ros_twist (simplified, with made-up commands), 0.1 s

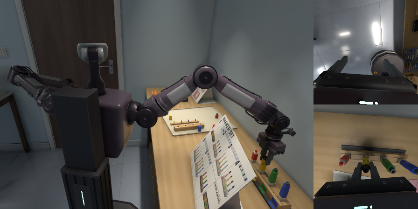R 91 -774 118, 0 0 -100, -92 -40 0, 23. L 404 380 3, 0 0 -100, 0 -100 0, 110. Base. Camera -693 -390 706, 90 15 -41, 17 -98 2

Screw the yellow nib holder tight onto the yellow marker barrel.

right_twist: {linear: {x: 0.000, y: 0.000, z: 0.000}, angular: {x: 0.01, y: -0.01, z: -2.20}}
right_gripper: {position: 0.014}
left_twist: {linear: {x: 0.000, y: 0.000, z: 0.000}, angular: {x: 0.00, y: 0.00, z: 0.00}}
left_gripper: {position: 0.110}
cmd_vel: {linear: {x: 0.000, y: 0.000}, angular: {z: 0.00}}
